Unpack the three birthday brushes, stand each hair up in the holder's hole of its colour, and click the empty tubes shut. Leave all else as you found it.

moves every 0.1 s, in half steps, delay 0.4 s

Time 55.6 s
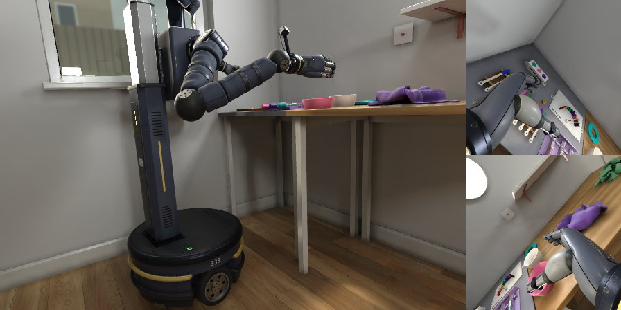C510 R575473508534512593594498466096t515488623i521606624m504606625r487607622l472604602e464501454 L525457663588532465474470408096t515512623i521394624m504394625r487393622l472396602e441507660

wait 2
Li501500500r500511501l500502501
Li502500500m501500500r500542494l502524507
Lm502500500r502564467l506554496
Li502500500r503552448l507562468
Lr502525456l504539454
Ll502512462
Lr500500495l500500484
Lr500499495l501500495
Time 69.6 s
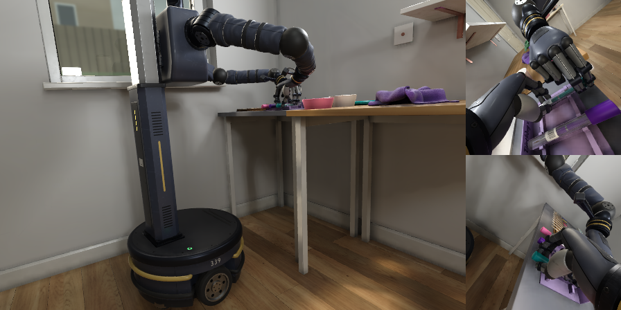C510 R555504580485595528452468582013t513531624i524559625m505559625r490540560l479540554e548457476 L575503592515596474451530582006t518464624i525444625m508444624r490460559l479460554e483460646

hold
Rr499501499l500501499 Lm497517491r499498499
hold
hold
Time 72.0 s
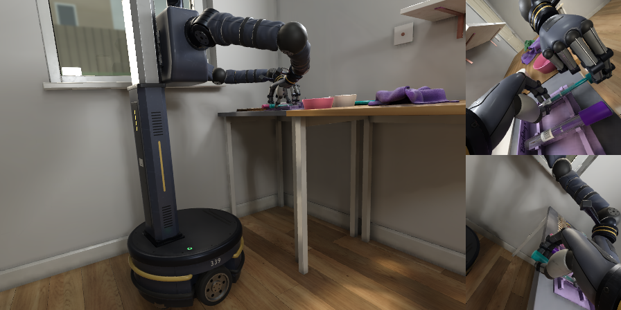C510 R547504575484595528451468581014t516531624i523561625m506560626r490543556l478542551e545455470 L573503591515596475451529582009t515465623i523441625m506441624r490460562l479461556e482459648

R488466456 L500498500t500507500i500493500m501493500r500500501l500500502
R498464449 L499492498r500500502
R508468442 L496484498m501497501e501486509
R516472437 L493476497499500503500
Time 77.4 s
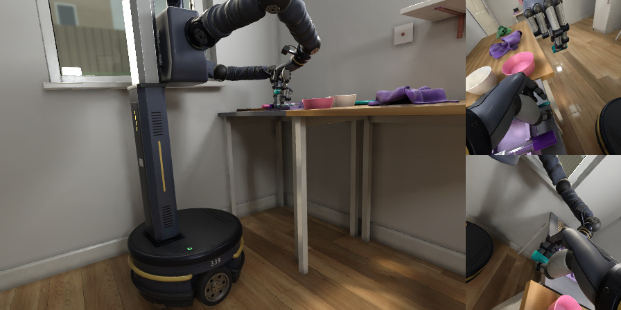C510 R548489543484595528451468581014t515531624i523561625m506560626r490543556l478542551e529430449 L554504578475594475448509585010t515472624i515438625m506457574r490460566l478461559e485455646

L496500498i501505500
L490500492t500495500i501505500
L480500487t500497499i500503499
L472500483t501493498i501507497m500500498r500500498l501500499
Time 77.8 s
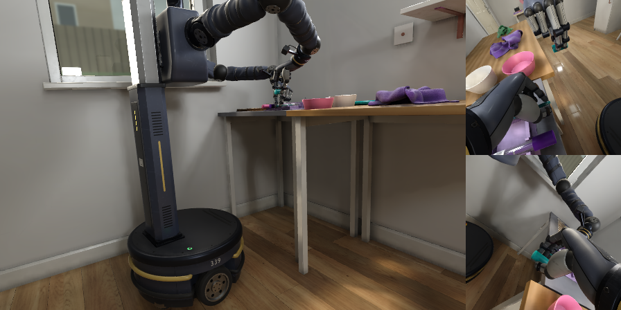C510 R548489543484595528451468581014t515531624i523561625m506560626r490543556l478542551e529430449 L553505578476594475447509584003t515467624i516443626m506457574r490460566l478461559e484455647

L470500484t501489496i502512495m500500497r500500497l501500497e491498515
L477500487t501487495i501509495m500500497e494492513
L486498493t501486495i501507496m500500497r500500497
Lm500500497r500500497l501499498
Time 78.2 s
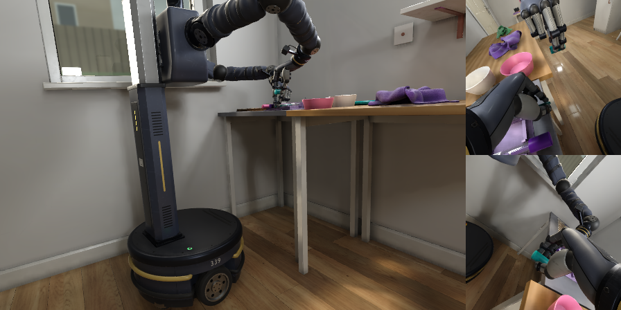C510 R548489543484595528451468581014t515531624i523561625m506560626r490543556l478542551e529430449 L552505577476594475447509584000t515465625i517445627m506457574r490460566l478461559e484455648

Lt501489497i502510496m500500497l501499498
L500500500t501490497m500500497r500500497l500500498
Lt501492498i502509497l500500498
Lt500497499i500504499m501500500r500500499l500500499
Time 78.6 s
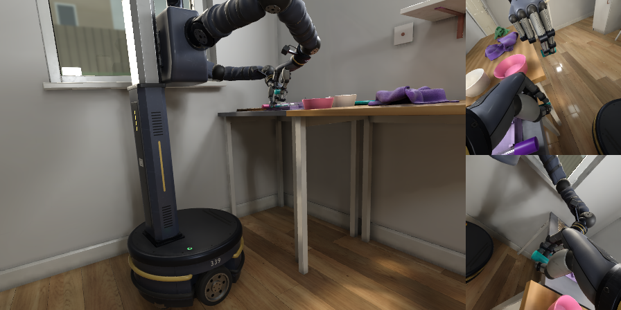C510 R548489543484595528451468581014t515531624i523561625m506560626r490543556l478542551e529430449 L546505573476594475447509584000t515464624i516447626m506457571r490460563l479461556e482455651

Lt500501500i499500500m500500502r500500502l500500501
Lt500502500i499498500r500500502
Lt500503500i500497500
Lt500504499i500496499
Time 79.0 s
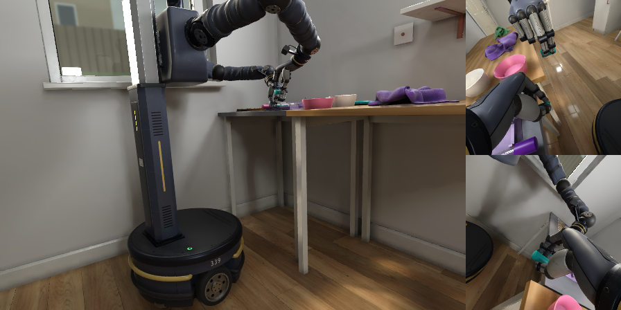C510 R548489543484595528451468581014t515531624i523561625m506560626r490543556l478542551e529430449 L546505573476594475447509584000t515463624i517446626m506457567r490460559l479460554e482455651

Lt500507500i499491500m500500502r500500502l501500502
Lt500504500i499492500r500500503l501501502
Lm500501503r500499503l501501503
Lm500500502r500500502l500500502
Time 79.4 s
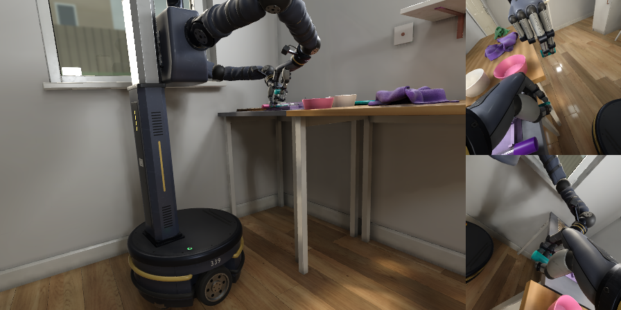C510 R548489543484595528451468581014t515531624i523561625m506560626r490543556l478542551e529430449 L546505573476594475447509584000t515466624i516444626m506457569r490460561l478460555e482455651

Lt500501500m500500502r500500502l500500502
L508498504m500499502
L517498511l500500501
L528498517m500500501r500500501l500500501
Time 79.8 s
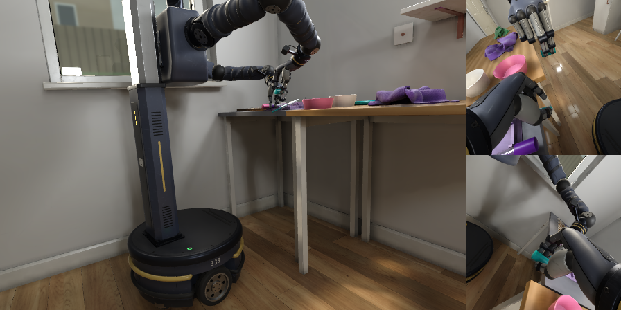C510 R548489543484595528451468581014t515531624i523561625m506560626r490543556l478542551e529430449 L546505573476594475447509584010t515471624i515436625m506457571r490460564l479461557e482455651

L536498522
L533498521
L525498517
L514498510
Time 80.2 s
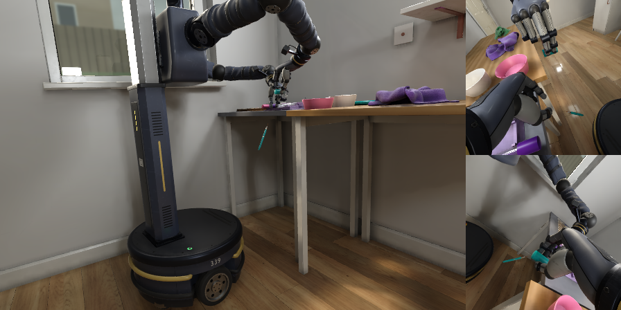C510 R548489543484595528451468581014t515531624i523561625m506560626r490543556l478542551e529430449 L548504574476594475447509584011t515472624i515435626m506456574r490460565l479461559e483455650

hold
hold
L500500500
Lt500499501i500503500
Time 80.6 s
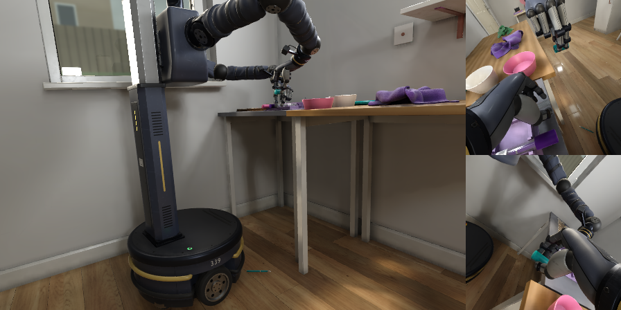C510 R548489543484595528451468581014t515531624i523561625m506560626r490543556l478542551e529430449 L554504578476594475447509584011t515472624i515435626m506457574r490460566l479461560e485455646

Lt500496501i500505500
L502502499t500496500i500506500
Lt500494500i501506500
Lt500494500i501506500
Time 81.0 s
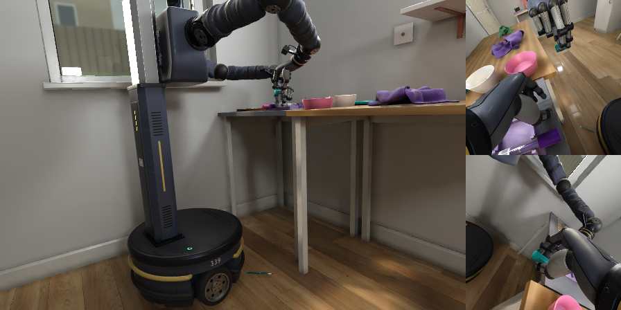C510 R548489543484595528451468581014t515531624i523561625m506560626r490543556l478542551e529430449 L555504579476594475447509584011t515472624i515435626m506457574r490460566l479461560e485455646

Lt500497500
Lt500496498i500505498r500500499
Lt501492497i501509496m500500497r500500497l500500498
Lt501488495i502511495l501500497
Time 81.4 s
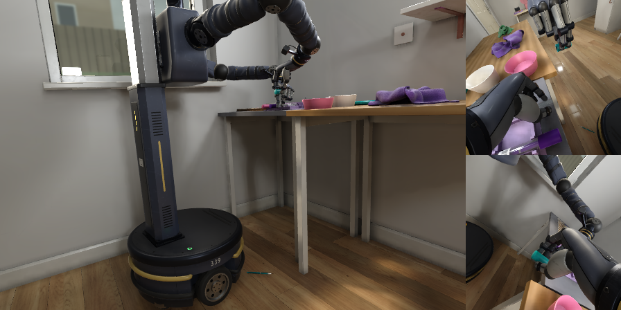C510 R548489543484595528451468581014t515531624i523561625m506560626r490543556l478542551e529430449 L556504579476594475447509584004t515468625i516441626m506457574r490460566l479461560e485455645

Lt501488496m500500497r500500497
Lt501488496m500500497r500500497l501499497
Lt501488497i502511497m500500497r500500497
Rt501512497i500493498 Lm500500497r500500497l500500498
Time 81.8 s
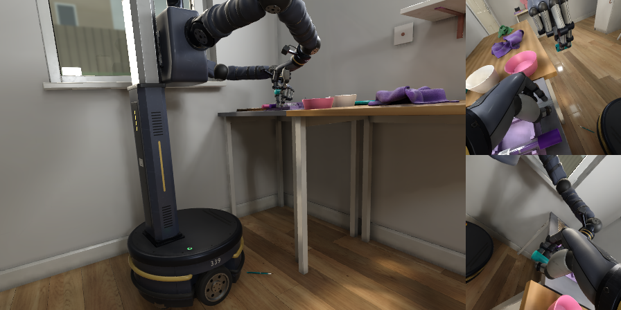C510 R548489543484595528451468581014t515531624i523561625m506560626r490543556l478542551e529430449 L556504579476594475447509584003t515467624i516443625m506456573r490460564l479461559e485455645

L503500501m500500497r500500497l500500498
L508500504
L511498505m500500497r500499498l500499498
L512500504
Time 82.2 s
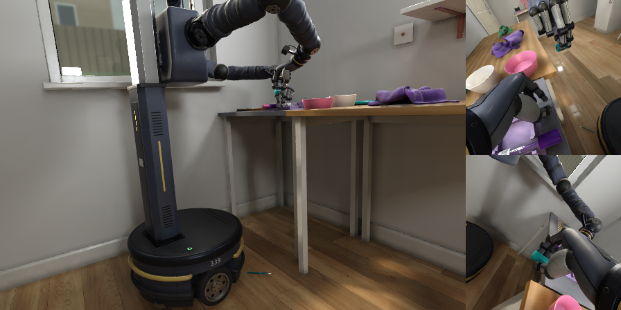C510 R548489543484595528451468581014t515531624i523561625m506560626r490543556l478542551e529430449 L556504579476594475447509584002t515467624i516443625m506456569r490460561l479460555e485455645

L508500502m500500497r499499498l500499498
hold
hold
L498498501501500497500m500499499r500498499l500499499
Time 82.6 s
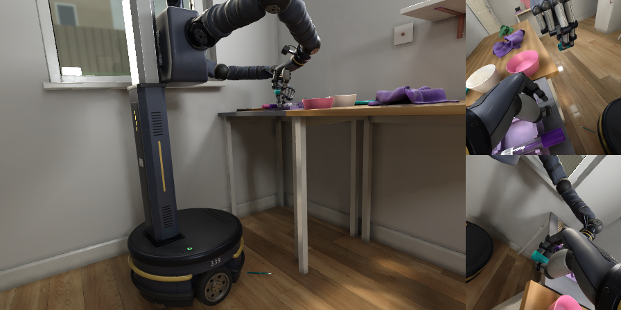C510 R548489543484595528451468581014t515531625i524561625m506560626r490543556l478542551e529430449 L557504580476594475447509584002t515467624i517443626m507456566r491460558l479460553e486455644

hold
L499498503502498499500
L502498503502496499500
L506500506
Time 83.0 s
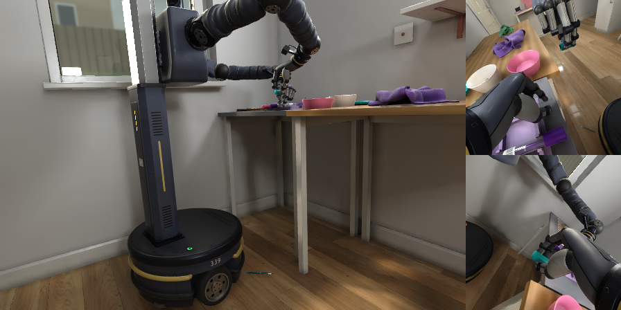C510 R548489543484595528451468581014t515531625i524561625m506560626r490543556l478542551e529430449 L558504580476594475447509584002t515467624i517443626m507456564r490459557l478459551e487454643

L510500508
L513500508
L513500508
Rt502512497i499494498 L511500505498500501500t502488497i501511496
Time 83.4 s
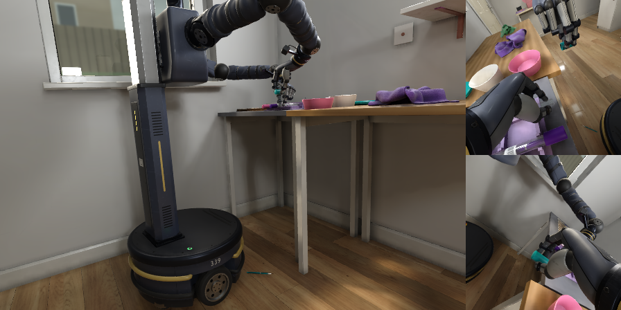C510 R548489543484595528451468581014t515531625i524561625m506560626r490543556l478542551e529430449 L558504580478594476446509583003t515467624i517443626m507455563r490457556l478458551e486454644

L508500504498500504500
hold
L501500502500500500500
hold
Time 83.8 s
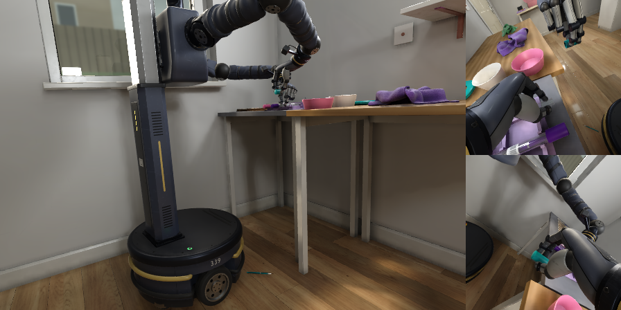C510 R548489543484595528451468581014t515531625i524561625m506560626r490543556l478542551e529430449 L561504582477594475446509583003t515467624i517443626m507455563r490457556l478458551e487454642

hold
Lt502491497i502508497
Lt501497499i501503499
Lt500501500i500499500
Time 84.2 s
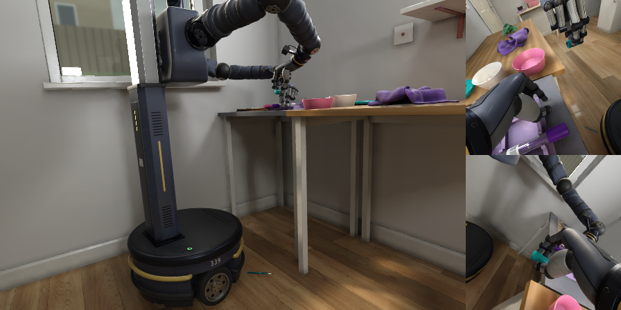C510 R548489543484595528451468581014t516531625i524561625m506560626r490543556l478542551e529430449 L562504582476594474445509583003t515467625i516443626m507455563r490457556l478458551e488454640

Lt499502500i499498500
Lt500503500i499497500
Lt500504500i499496500
Lt500507500i499491500m500502503r500500503l500502504
Lt500505500m500501507r500501504l500501503
Lm500501505r500502507l501502506
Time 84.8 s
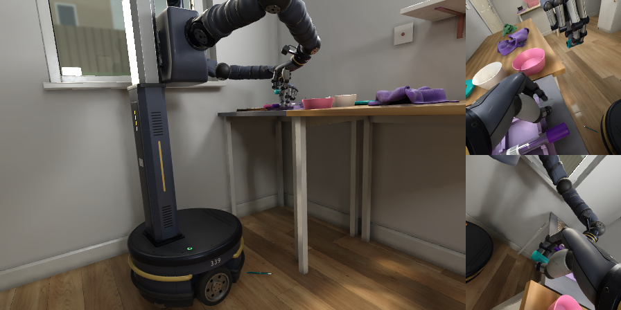C510 R548489543484595528451468581014t516531625i524561625m506560626r490543556l478542551e529430449 L562504583476594474445509583005t516468625i516441626m507455563r490457556l478458551e488454640

Lm500500503r500501504l500500503
Lm500500502r500500504l500500503
Lr500500502l500500502
Lm500500502r500500502
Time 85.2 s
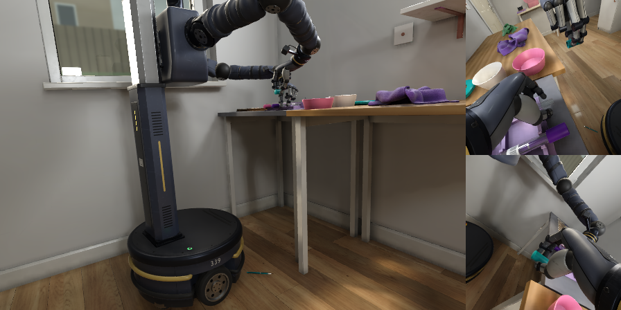C510 R548489543484595528451468581014t516531625i524561625m506560626r490543556l478542551e529430449 L562504583476594474445509583014t515474625i515433626m507457566r490458558l478459553e488454640

L500496500m500500502r500500502
L500490500m500500502r500500502l501500501
L500478500m499500502r500501501
L497466499m499500502e500478512
L487458494m500500502l500501501e497472524
